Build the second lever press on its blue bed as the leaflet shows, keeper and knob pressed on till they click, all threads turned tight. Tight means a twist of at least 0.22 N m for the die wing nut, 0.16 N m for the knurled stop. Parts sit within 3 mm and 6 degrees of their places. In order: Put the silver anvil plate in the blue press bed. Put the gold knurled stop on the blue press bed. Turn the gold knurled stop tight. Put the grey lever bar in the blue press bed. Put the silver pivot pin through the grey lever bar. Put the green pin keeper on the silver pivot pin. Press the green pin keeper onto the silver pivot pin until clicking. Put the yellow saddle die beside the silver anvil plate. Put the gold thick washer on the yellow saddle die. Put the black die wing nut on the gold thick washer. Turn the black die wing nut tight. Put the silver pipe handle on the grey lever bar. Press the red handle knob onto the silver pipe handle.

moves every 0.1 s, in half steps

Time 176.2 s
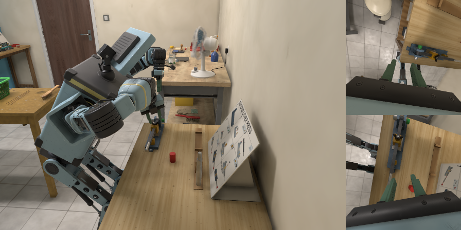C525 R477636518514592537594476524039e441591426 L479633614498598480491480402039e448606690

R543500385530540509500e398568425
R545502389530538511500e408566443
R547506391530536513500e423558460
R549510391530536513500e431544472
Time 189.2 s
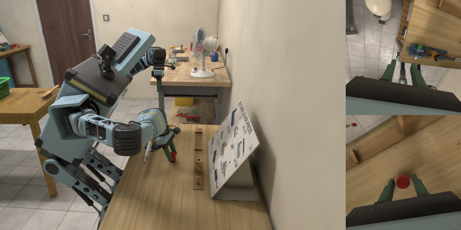C525 R497677503532594488465500406044e459611436 L479633614498598480491480402039e448606690

hold
hold
hold
R500496500502500500500
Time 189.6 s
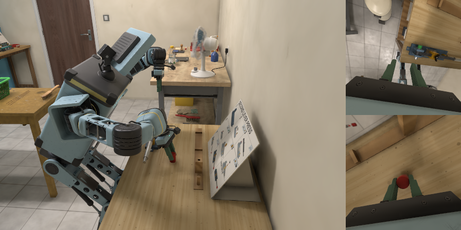C525 R497677503532594488465500406029e459611436 L479633614498598480491480402039e448606690

R498476496510506500500
R496458490522514499500
R489462472540528503500
R483476454554538507500
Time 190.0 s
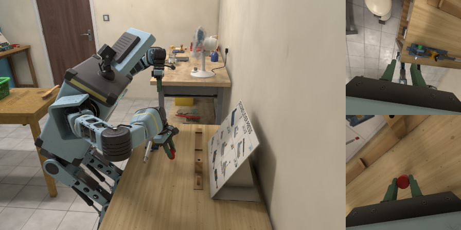C525 R496670499530595504451519415029e451611428 L479633614498598480491480402039e448606690

R476490445560542510500
R474496445560540514500
R473500447559540520500
R471502447559540526500
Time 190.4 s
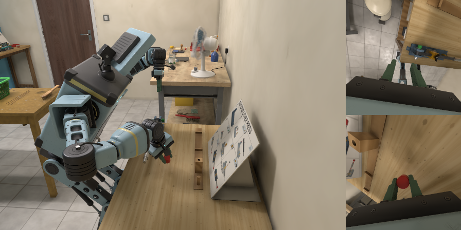C525 R491669489526591533429541443029e425617413 L479633614498598480491480402039e448606690

R469504447559538530500
R467502447557534532500
R461504449555532538500
R457504453553530543500
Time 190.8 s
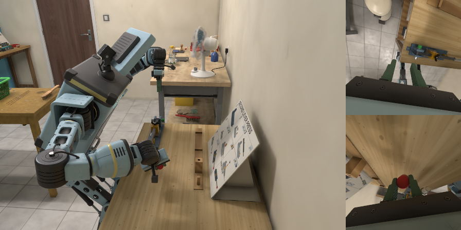C525 R483670476516573567407533487029e405620409 L479633614498598480491480402039e448606690

R453504459553526547500
R445504464551522551500
R437500478549518553500
R434498494547514553500
